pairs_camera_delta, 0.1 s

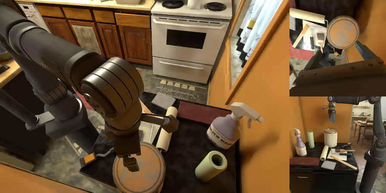R -31 126 396, 7 62 78, 11 77 -62, 110. Camera 704, -7 -62 -78

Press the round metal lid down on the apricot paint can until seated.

done
